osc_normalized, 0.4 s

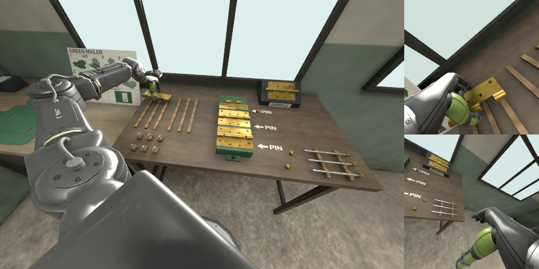R 396 -312 1118, 0 0 -100, 100 0 0, 96, tips 15 -12 123, 21 106 124, 4 106 125, -13 107 122, -28 104 102. L 463 666 867, -2 -2 -100, -87 -49 2, 37, tips 15 -11 124, 15 -83 125, 6 -44 64, -10 -41 57, -22 -42 51. Base. Head 37 50. Camera 83 49 1319, 51 39 -77, 60 -80 0

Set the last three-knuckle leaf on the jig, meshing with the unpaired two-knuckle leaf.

[-0.004, -0.002, 0.001, 0.000, 0.000, 0.000, -1.00, 0.000, 0.000, 0.000, 0.000, 0.000, 0.000, 0.000, 0.000, 0.000, 0.000, 0.000, 0.000, 0.000, 0.000, 0.000, 0.202, -0.347, 0.269, 0.000, 0.000, 0.000, 0.54, 0.000, 0.000, 0.000, 0.000, 0.000, 0.000, 0.000, 0.000, 0.000, 0.002, -0.011, -0.005, 0.000, 0.000, 0.000, 0.000, 0.000, 0.000, 0.000, 0.000]
